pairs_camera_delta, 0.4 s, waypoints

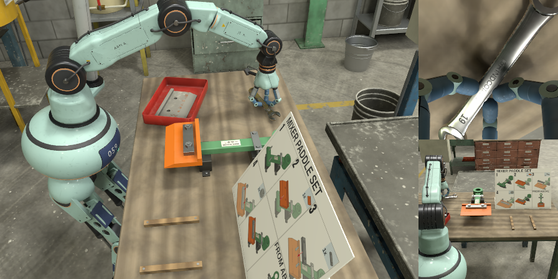R 216 -135 1397, 4 78 63, 95 -23 22, 15, tips 0 -20 133, 10 9 129, -10 8 129. Base. Camera 783, -4 -78 -62

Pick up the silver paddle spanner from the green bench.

position x=-1 y=-12 z=-10 grip=-11 thumb thumb_x=+0 thumb_y=+5 thumb_z=-2 index index_x=+3 index_y=-2 index_z=+1 middle middle_x=-2 middle_y=-1 middle_z=+1 | base forward=+0 left=+0 turn_left=+0.0
